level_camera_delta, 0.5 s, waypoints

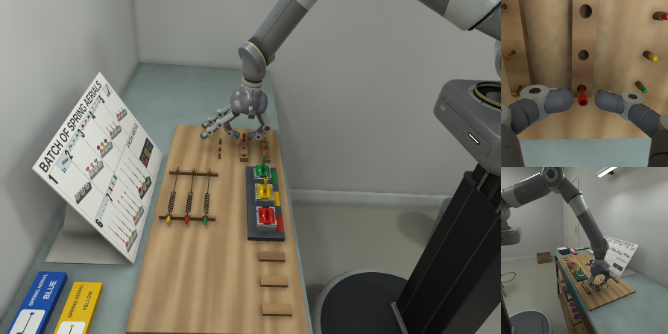R 30 666 1033, -7 100 0, -100 -7 -3, 21, tips 0 -24 158, 30 125 157, 0 21 160, -30 124 157. Base. Camera 708, 5 60 80, 100 -8 0

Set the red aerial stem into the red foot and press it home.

R500500500500501500487t500507500i500500500m500492500r500500500 B500500501
